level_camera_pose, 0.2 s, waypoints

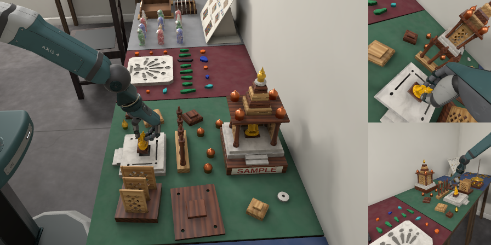R -158 663 694, -33 94 1, 94 33 5, 13, tips 15 33 124, 24 61 125, 7 61 124. Base. Camera 766, -2 66 75, 100 4 0
R461666424467594501594533505013t500500500i500500500m500500500 B500500500

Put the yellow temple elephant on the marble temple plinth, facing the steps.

R460666422477597500597523507000t502512496i498491497m500495498
